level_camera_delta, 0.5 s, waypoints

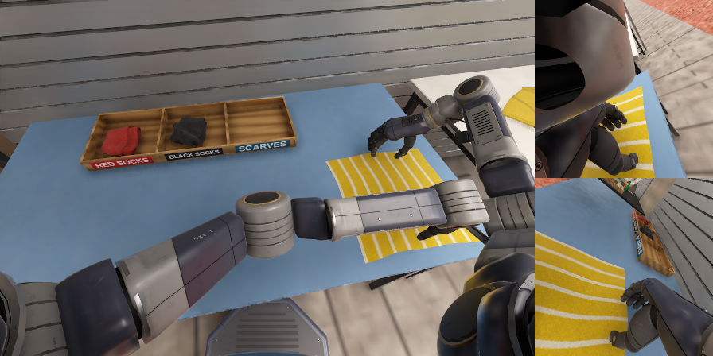R 360 527 457, 0 100 0, -98 0 19, 54, tips 15 12 124, 21 81 126, 4 81 125, -12 82 121, -28 84 109. L 399 526 212, 0 100 0, -87 -1 -49, 54, tips 15 -12 124, 21 -81 125, 4 -81 125, -12 -82 121, -28 -84 109. Base. Head 0 55. Camera 1376, 0 82 57, 100 0 0

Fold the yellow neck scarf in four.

R500500500500500500501t500500500i500500500m500500500r500500500l500500500 L499500502500500500499t500500500i500500500m500499500r500500500l500500500 B500500500
